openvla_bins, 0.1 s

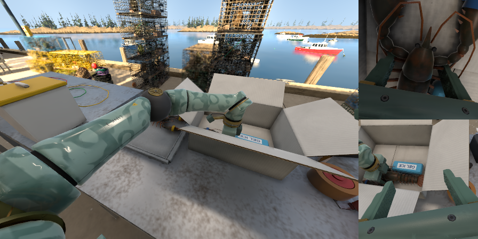R 385 -8 215, 6 5 100, 100 4 -7, 78. L 207 109 553, 0 79 61, 39 -56 73, 68. Base. Head 31 38. Camera 1205, 0 -79 -61

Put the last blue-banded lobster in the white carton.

128 128 128 128 128 128 181 128 116 118 128 128 128 158 128 128 128 128 128
